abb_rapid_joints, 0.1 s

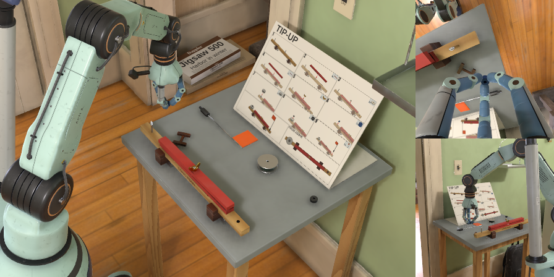R joints -43 23 96 -10 53 -5, 360 345 103, 0 0 -100, 59 81 0, 12, tips 0 -13 146, 12 7 146, -13 7 147. Torso joints 145. Base. Camera 1 -1025 1274, 24 69 -68, 94 -33 0
MoveAbsJ [-43.5,22.7,95.9,-10.0,53.3,-5.3], vmax, fine, tool0;
g_MoveTo 11.7;
Set_thumb [0.0,-13.3,146.3];
Set_index [12.3,6.6,146.5];
Set_middle [-12.6,6.8,146.9];
Set_torso [145.1];
Set_base [0.0,0.0,0.0];

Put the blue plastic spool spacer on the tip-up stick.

MoveAbsJ [-44.3,16.8,98.6,-9.9,56.9,-8.4], vmax, fine, tool0;
g_MoveTo 0.0;
Set_thumb [0.0,-10.4,145.0];
Set_index [8.0,4.3,144.3];
Set_middle [-7.9,4.4,144.7];
